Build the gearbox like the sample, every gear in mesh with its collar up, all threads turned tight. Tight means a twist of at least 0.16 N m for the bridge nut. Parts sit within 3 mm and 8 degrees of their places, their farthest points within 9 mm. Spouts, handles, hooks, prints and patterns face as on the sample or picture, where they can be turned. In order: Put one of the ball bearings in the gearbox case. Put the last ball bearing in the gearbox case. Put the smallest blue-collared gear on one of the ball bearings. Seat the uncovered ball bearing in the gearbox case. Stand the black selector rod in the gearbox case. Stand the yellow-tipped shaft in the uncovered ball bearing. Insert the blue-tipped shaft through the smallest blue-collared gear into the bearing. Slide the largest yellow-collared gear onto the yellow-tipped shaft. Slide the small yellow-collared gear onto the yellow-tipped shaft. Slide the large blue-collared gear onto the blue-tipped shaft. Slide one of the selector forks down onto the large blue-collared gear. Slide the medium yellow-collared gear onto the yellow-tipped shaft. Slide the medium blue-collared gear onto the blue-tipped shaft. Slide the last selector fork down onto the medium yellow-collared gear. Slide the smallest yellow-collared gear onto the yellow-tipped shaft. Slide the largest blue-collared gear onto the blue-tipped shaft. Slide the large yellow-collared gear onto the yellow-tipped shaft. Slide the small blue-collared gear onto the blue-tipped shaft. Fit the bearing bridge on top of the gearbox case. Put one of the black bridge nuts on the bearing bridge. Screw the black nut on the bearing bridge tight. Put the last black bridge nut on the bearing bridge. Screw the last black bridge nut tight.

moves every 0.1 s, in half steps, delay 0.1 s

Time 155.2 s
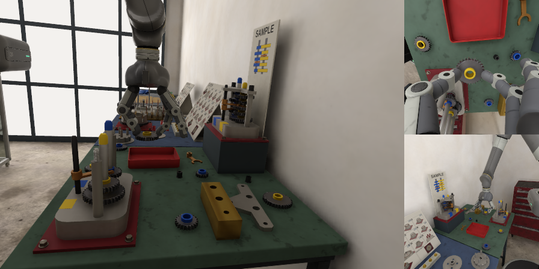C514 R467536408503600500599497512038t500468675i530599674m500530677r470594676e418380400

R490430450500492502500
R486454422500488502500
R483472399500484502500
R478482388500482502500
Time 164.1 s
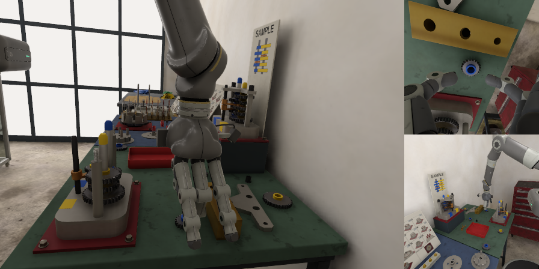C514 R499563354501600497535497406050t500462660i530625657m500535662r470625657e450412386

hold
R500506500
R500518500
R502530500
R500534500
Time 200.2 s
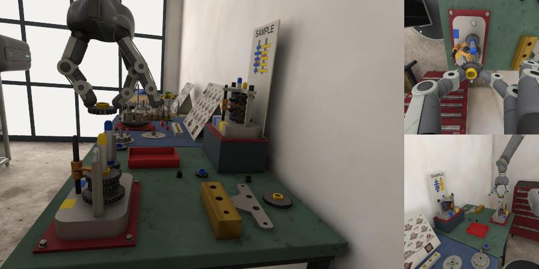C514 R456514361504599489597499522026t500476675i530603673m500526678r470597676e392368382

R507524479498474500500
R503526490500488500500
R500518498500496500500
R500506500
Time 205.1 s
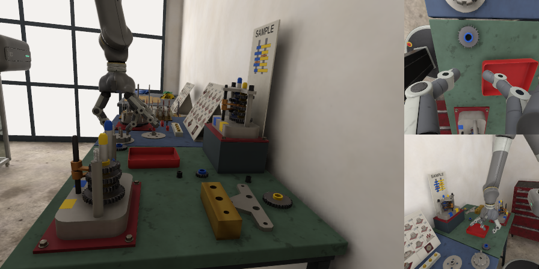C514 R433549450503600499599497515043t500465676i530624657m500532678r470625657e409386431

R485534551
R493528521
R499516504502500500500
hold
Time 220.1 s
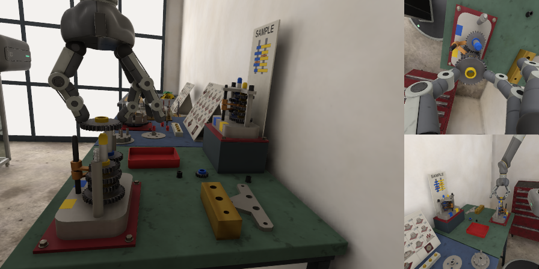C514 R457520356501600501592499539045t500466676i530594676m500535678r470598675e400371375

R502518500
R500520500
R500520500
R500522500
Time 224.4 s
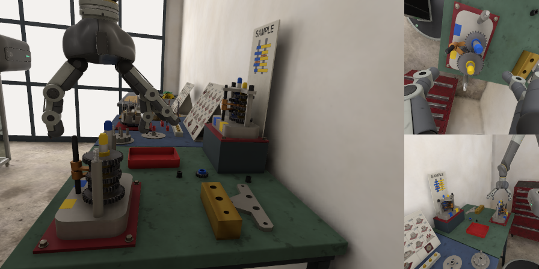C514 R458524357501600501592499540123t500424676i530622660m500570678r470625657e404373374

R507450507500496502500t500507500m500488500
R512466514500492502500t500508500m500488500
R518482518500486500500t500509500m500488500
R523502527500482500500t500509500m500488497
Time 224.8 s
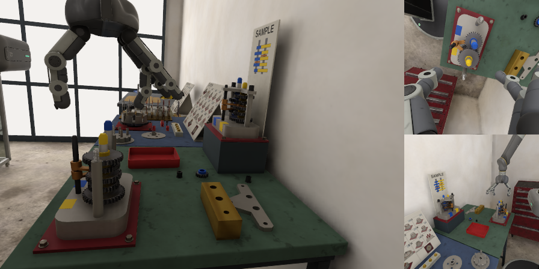C514 R459513358501600500590499543102t500431676i530622660m500556678r470625657e396370377

R528516534500478500500t500509500m500488492
R537528541500472500500t500509499m500488486
R540536546500468500500t500510500m500488485
R542542550502466498500t500510500m500496493
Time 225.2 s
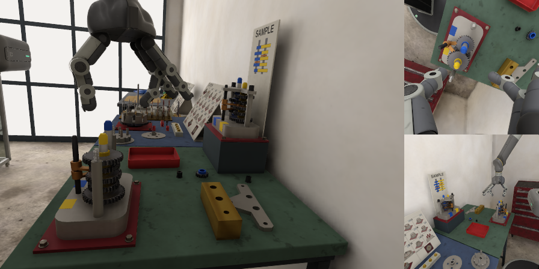C514 R465516366501600500582499558076t500440676i530622660m500540671r470625657e402371377

R542542552502466498500t500510498m500496495
R542540552500466498500t500511491m500498498
R542540550500466498500t500512487e553530495
R544542550500464498500t500512484
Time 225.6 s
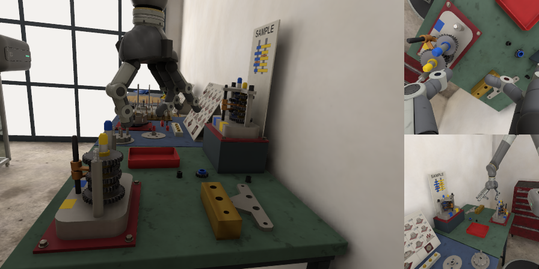C514 R475525377501600501563499577057t500452674i530622660m500533661r470625657e414377377

R542542548502466498500t500509492m500498499
R542542552502466498500t500503502i500501499m500493498r500497503
R544540552500466498500t500497502i500503497m500499500r500499500
R544540552500466498500t500500497m500501501r500500499
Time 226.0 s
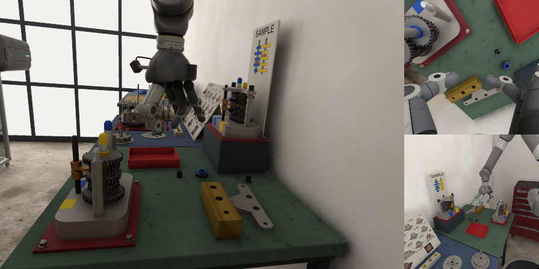C514 R484535388500600502540498592042t500465661i530621660m500531660r470625657e427386378

R542542550502466498500r500502498
R542542550502466498500t500500499m500498499r500501499
R542540550500466498500t500502500i500500499m500493497r500497503
R542540552500464498500t500501499i500505496m500501500r500500501
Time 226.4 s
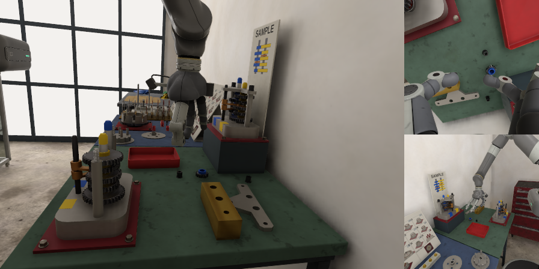C514 R494544400500600503515497599043t500464659i530621661m500531660r470625656e438395380

R542542550500466498500
R540544546500470498500i500505496
R533544539502474500500i500505496
R522542529502480500500
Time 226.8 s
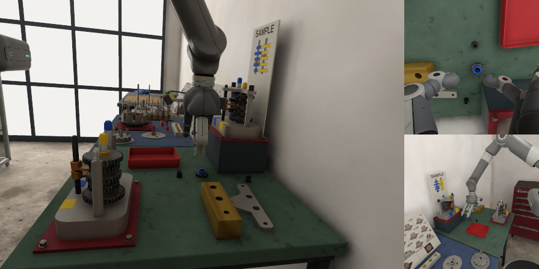C514 R503554411499600503488497599042t500466658i530622659m500531660r470624657e447407384

R514538516500488498500i500501498
R505526507i500501499
R500516502i500502498
Ri500505496
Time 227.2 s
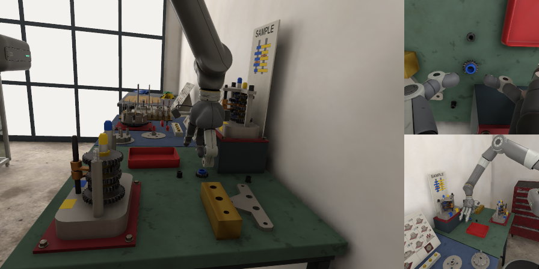C514 R507562415499600503478497598042t500466658i530622660m500532660r470625657e452415386

R500502498i500504496
Ri500502498
R500500500
R500502500
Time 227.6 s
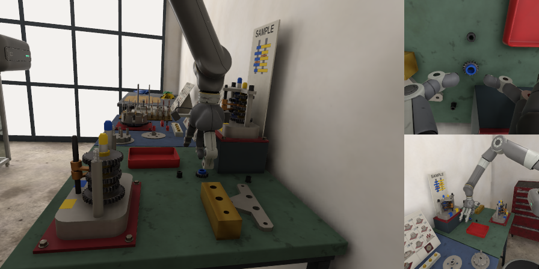C514 R507563415499600503478497598042t500466658i530625657m500532660r470625657e452416386

R500512500
R500524500
R500532500
R500534500
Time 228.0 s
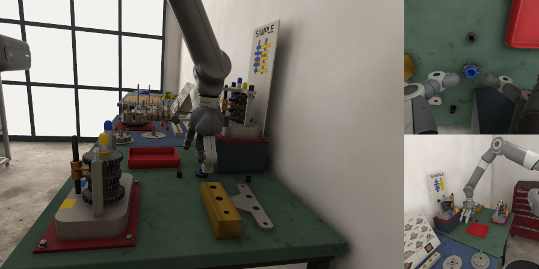C514 R507567415499600503478497598042t500466658i530625657m500532660r470625657e454418386

R498526500
R500514500t500505500m500496500
R500506500t500512500m500489500
R500504498t500503499i500498501m500496498r500499501
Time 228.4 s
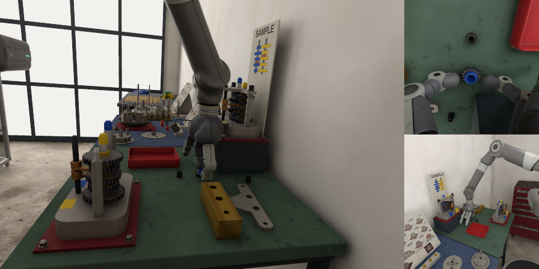C514 R507571415499600503478497598039t500467658i530625657m500530660r470625657e455422387

Rt500502500i500499500m500498500r500501500
R500502500t500498499m500497499
R500502500t500503499i500498502m500492498r500496503
R500502500t500506497i500496503m500486495r500493506
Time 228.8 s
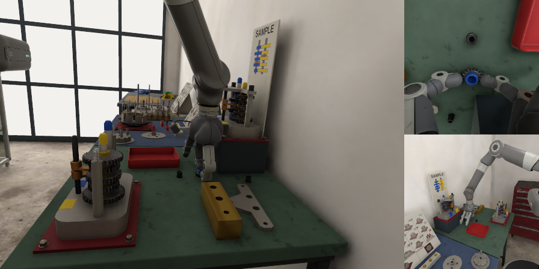C514 R507572415499600503478497598031t500471658i530623657m500525660r470625657e456422387

Rt500508497i500493505m500486494r500490508
Rt500509496i500492506m500485493r500493506
Ri500492506r500494504
Ri500493505r500497502
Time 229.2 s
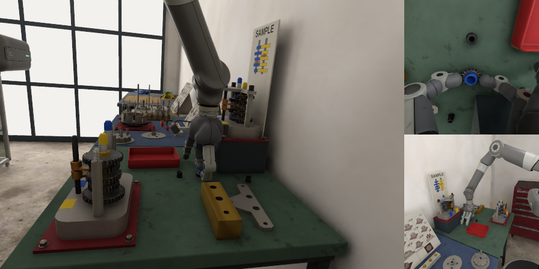C514 R507572415499600503478497598030t500471658i530616663m500524660r470612668e456422387

Ri500492505r500497502
Ri500492505r500495503
R500500500
R500488500i500494504
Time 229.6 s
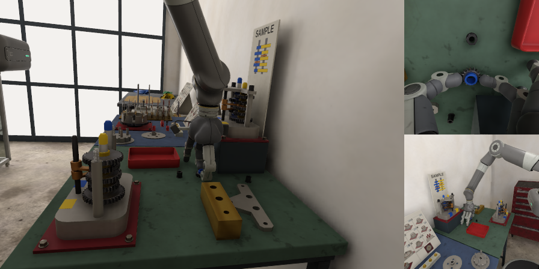C514 R507572415499600503478497598030t500471658i530607669m500524660r470607671e456422387

R500470500i500494503r500497502
R500438500i500494503r500496502
R498414498500502500500i500494503
R489404491500512500500
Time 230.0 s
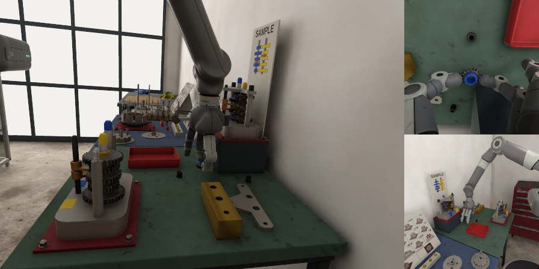C514 R507562415500600503479497598030t500471658i530600673m500524660r470602673e453417386

R478410483500526502500i500497502r500498501
R469428472500542502500i500497502r500497501
R460448463500554502500
R455460458502560500500
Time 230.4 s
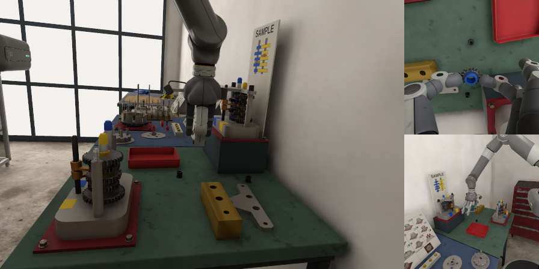C514 R501545410501600503503497600030t500471658i530596675m500524660r470599675e443401384

R453464456500564500500i500498501r500497501
R448464453500564502500
R444464450500564502500
R438464446500562502500
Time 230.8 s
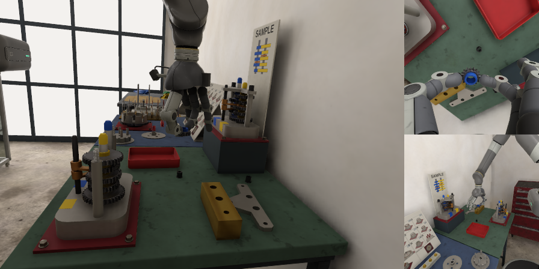C514 R490536400502600503550496586030t500471658i530595676m500524660r470596676e432390384

R435464443500562502500
R431466439500564502500
R426466436500564502500
R422464433500562500500
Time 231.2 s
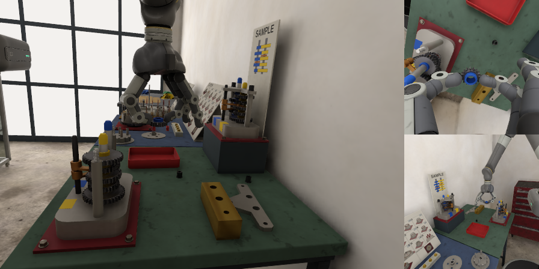C514 R475529386503600502586496551030t500471658i530594676m500524660r470596676e419379383

R422464433500560500500
R429472440500554502500
R442480450499546504500
R464492467499530504500
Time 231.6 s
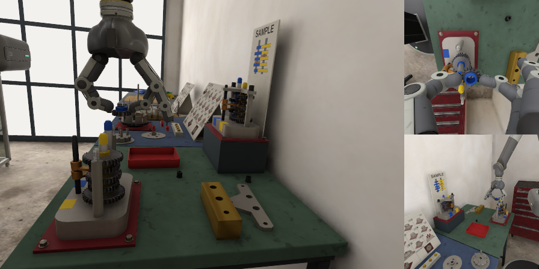C514 R459522372505600501599495509030t500471658i530594676m500524660r470595676e403371382

R482502484498514502500
R493504495
hold
R500500500500500500500
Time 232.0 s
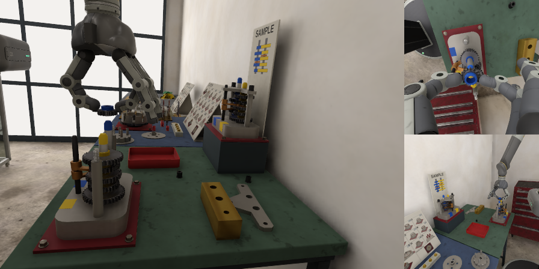C514 R455522369504600500600496499030t500471658i530594676m500524660r470595676e399370382

hold
hold
R502508500
R502516500
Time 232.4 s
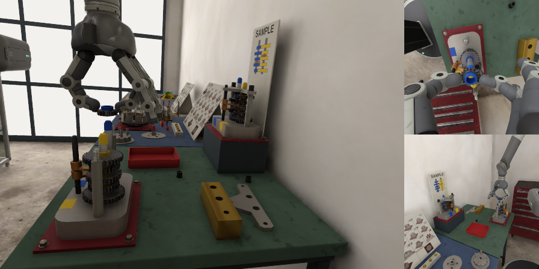C514 R455522369504600500600496498030t500471658i530594676m500524660r470595676e399370382

R502522500
R500524500
R500524500
R500526500
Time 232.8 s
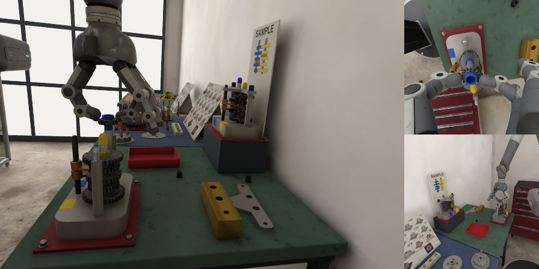C514 R455527369504600500600496498030t500471658i530594676m500524660r470595676e404372381

R500538500
R498550500
R500546500
R500536502
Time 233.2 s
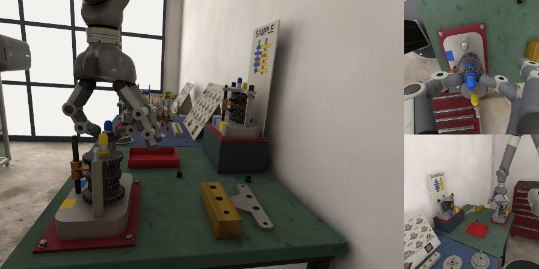C514 R455536369503600500600497498030t500471658i530594676m500524660r470595676e412376379

R498524502
R500514500
hold
R500500500
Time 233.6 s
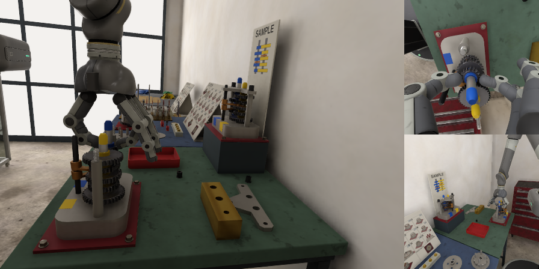C514 R455541369504600500600496498030t500471658i530594676m500524660r470595676e418380378

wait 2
Rt500505498m500492497
R500498500t500500499m500499500
Rt500498500m500501500
R500498500t500497500m500503500
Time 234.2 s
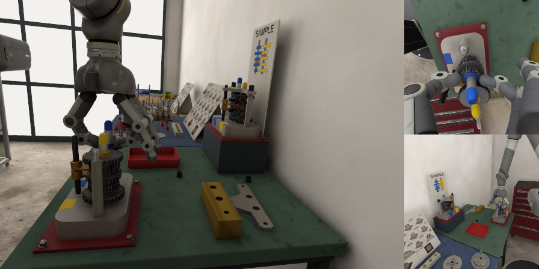C514 R455541369504600500600496498030t500471658i530594676m500524660r470595676e418379378

R500496500t500495500m500505500
R500496500t500494500i500514493m500508500r500513493
R498492500t500496500i500520489r500520489
R498488500i500522487r500520488
